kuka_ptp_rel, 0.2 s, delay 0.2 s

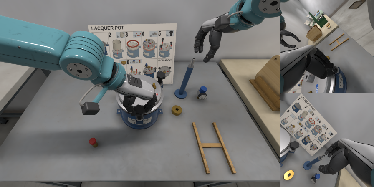R joints 124 52 -100 110 77 -69 53, 558 -211 1034, 1 0 -100, 99 16 1, 42, tips 15 18 124, 21 75 125, 4 75 126. L joints 121 31 -108 124 89 -39 17, 392 -1 944, 1 1 -100, -21 98 1, 25, tips 20 -26 124, 17 -66 125, 4 -66 125. Torso joints 229. Base. Head 0 50. Camera 177 -1 1279, 64 0 -77, 0 -100 0

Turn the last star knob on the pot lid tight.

R: GRIP(42.4)
L: PTP_REL {A1 -5.96, A2 -3.89, A3 6.23, A4 -9.32, A5 11.51, A6 -12.58, A7 -26.67}
L: GRIP(10.8)
L: SET_thumb({thumb_x -1.0, thumb_y 0.0, thumb_z -1.0})
